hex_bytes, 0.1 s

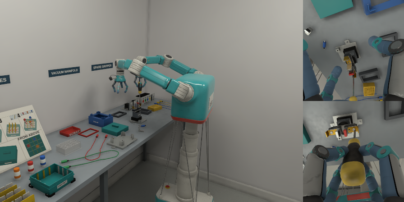R -79 405 1874, -2 100 -1, 99 3 12, 26, tips 0 -19 122, 20 0 122, 0 20 122, -19 0 122. L -228 420 1737, 0 100 0, -100 0 4, 64, tips 0 39 123, 96 0 109, 0 -39 123, -96 0 109. Base. Camera 1549, 1 27 96, 100 -4 0

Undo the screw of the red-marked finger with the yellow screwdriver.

8007FA8018027F8522E8E8008008008008008008008008008008008008008008008008008007DA800800800800800800800800800800800800800800800
